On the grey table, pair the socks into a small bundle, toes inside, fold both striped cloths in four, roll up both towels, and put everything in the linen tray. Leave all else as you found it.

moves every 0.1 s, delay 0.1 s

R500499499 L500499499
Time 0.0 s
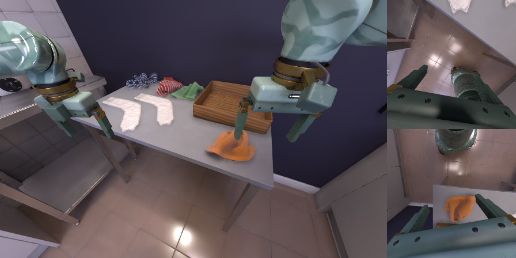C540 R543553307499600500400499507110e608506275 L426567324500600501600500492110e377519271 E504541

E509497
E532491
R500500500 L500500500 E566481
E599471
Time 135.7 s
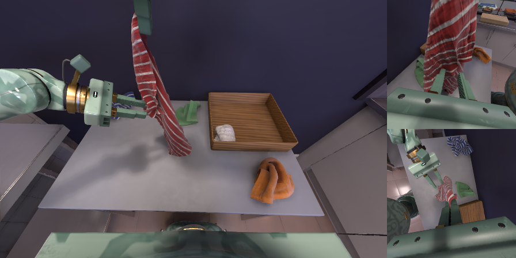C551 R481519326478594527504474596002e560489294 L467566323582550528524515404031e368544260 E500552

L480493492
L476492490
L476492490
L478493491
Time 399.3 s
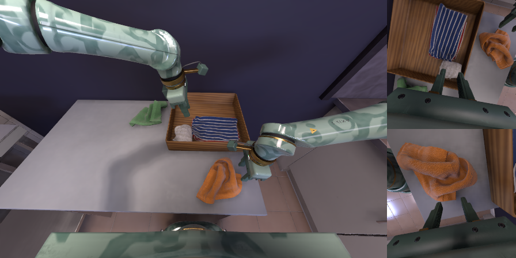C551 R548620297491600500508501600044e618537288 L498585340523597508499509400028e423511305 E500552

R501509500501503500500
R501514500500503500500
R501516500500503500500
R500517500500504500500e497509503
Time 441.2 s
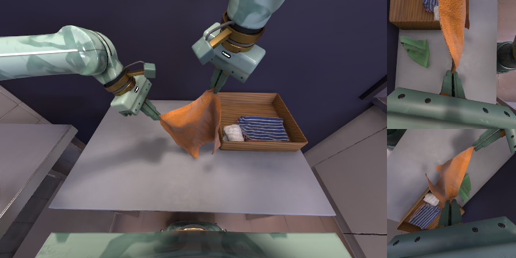C551 R517553329486595527422473557003e594499293 L473577326538592509481517403003e388523289 E500552

R502506503498516504500 L494490506503495505500
R502506504498516504500 L494490506502495505500
R502507504498516504500 L493490506502495505500
R502507504498516504500 L494490506502496505500
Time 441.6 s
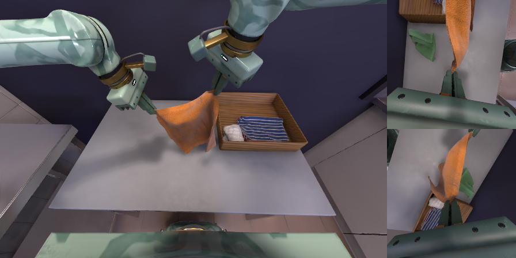C551 R518556330486595527440470574003e595501294 L471573329530594515486520403003e389518288 E500552

R501507503498515504500 L495491506502496505500
R501507503498515504500 L495491506503495505500
R502507504498516504500 L494491506503495505500
R502507504498516504500 L495491505502496505500
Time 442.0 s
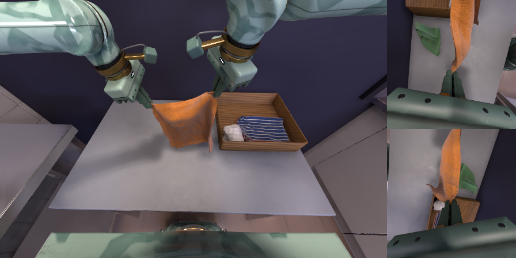C551 R518559332486595527460469586003e595503295 L468569332522595520491522403003e391514288 E500552

R501507503498515504500 L496492505502496505500
R501506503498515504500 L496493505502495505500
R501505502498516505500 L496493505502495505500
R501504502498516505500 L497493504503496505500
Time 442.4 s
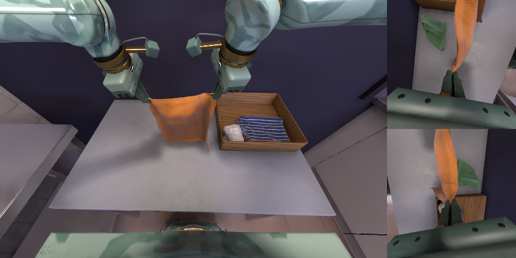C551 R519562334487595527482471594003e595506296 L466566334514596524496525403003e394510289 E500552

R501504501498515504500 L497495503503496504500
R501502501499509502500 L498497501501497503500
hold
L500499500
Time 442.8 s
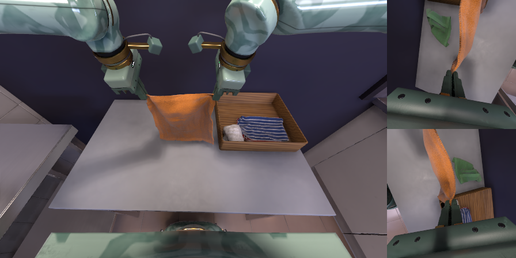C551 R519564335487595527503473596003e595507297 L465564336507596527499527404003e396506289 E500552

hold
hold
hold
hold
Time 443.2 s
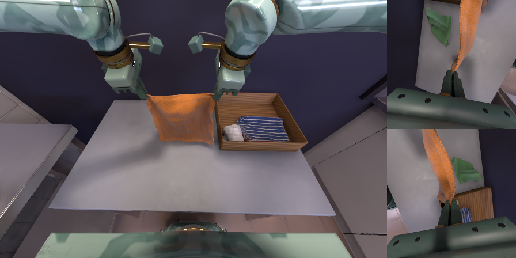C551 R520564335487595527503473596003e595507297 L465564336507596527499527404003e397506289 E500552

hold
hold
hold
hold
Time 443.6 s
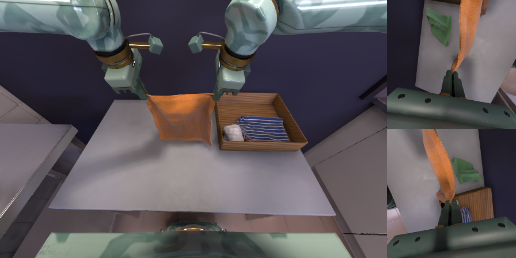C551 R520564335487595527502473596003e595507297 L465564336507596527499527404003e397506289 E500552

hold
hold
hold
hold
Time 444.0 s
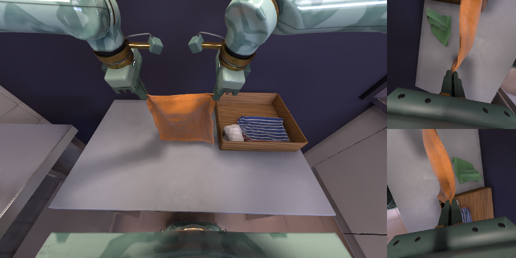C551 R520564335487595527502473596003e595507297 L465564336507596527499527404003e397506289 E500552

hold
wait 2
R500499499500501500500
hold
R500500500
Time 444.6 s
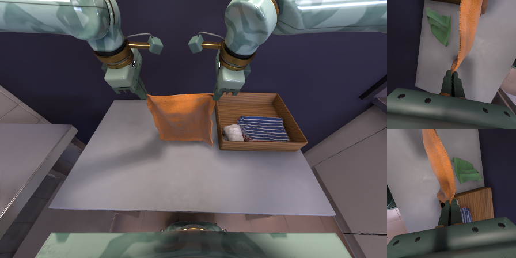C551 R520564335487595527503473596003e595507297 L465564336507596527499527404003e397506289 E500552

R500502505 L500502504501500500500
R500504511501500499500 L499504511501500501500
R500506516 L498506517501499501500
R500507520501501498500 L498507520502499502500
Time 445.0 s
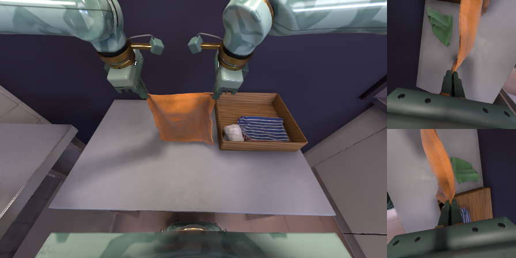C551 R520565338488595528502472596003e595508298 L465565339506596527499528404003e397507290 E500552

R500507520501501498500 L498507520
R501507519502501498500 L498507519502500502500
R501508515 L499508514502500502500
R500509510502501499500 L500509510
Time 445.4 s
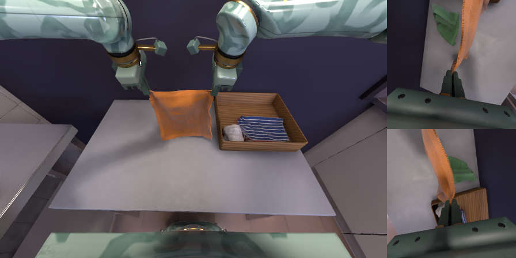C551 R520568346491595529502471596003e591510300 L464568347503596529499529404003e400510294 E500552

R500510503 L500509503502499501500
R500510497501500499500 L499510497501499501500
R500511491500500499500 L500511491501500502500e500500500
R500512486500500499500 L500512487500500502500e499499499
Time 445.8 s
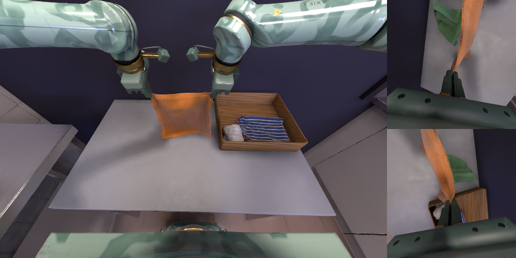C551 R520573347492595531502469595003e590512301 L464573348501595531499531405003e401512295 E500552

R500513483500500499500 L500513483500500502500e498498498
R500514481500501499500 L500514481e497500498
R500515480500501498500 L500515480500499502500e498503500
R500515480 L500516480e497504500
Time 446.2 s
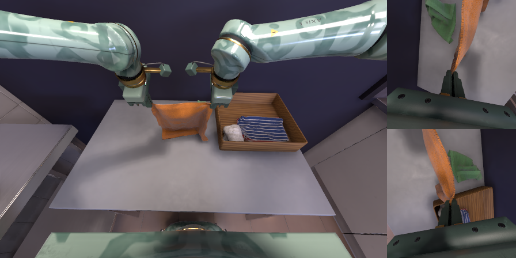C551 R520579341494595531502469595003e591513302 L464579342499595531498531405003e400512295 E500552

R500516480499500499500 L500516480499500501500
R501517479497501499500 L500517479498500501500
R501518478497501499500 L500518478497500501500
R500519478497500499500 L500520478497500501500
